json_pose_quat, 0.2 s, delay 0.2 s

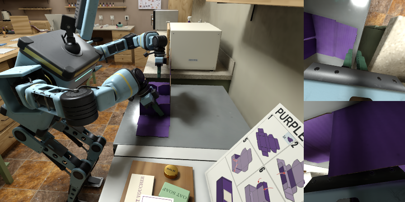R 594 -88 21, 58 4 -81, -6 100 0, 2. L 531 288 63, 1 -9 -100, -9 99 -9, 14. Base. Camera 683 -837 491, -15 87 -48, 98 17 0
{"right": {"position": [0.594, -0.088, 0.021], "rotation": [0.306, -0.029, 0.952, 0.010], "gripper": 0.002}, "left": {"position": [0.531, 0.288, 0.063], "rotation": [0.003, -0.045, 0.998, -0.043], "gripper": 0.014}, "base": [0.000, 0.000, 0.000]}

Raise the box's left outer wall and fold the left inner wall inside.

{"right": {"position": [0.596, -0.089, 0.009], "rotation": [0.319, -0.027, 0.947, 0.007], "gripper": 0.000}, "left": {"position": [0.534, 0.273, 0.041], "rotation": [0.004, -0.045, 0.997, -0.068]}}
